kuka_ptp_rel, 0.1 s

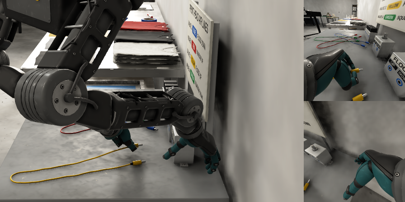R joints -52 14 3 132 22 -47 37, 241 -212 102, -3 53 -85, 90 -36 -26, 96, tips 15 -12 123, 21 106 124, 4 106 125, -13 107 122. L joints -31 4 -44 98 -70 -73 147, 260 63 27, 54 -18 -82, -31 -95 0, 1, tips 17 -35 106, 19 -57 109, 6 -45 62, -10 -43 56. Torso joints 586. Base. Camera -558 -1109 666, 57 76 -32, 80 -60 2

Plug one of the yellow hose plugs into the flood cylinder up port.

L: PTP_REL {A1 1.56, A2 0.62, A3 -0.01, A4 0.12, A5 1.74, A6 2.29, A7 -3.12}
L: GRIP(0.0)
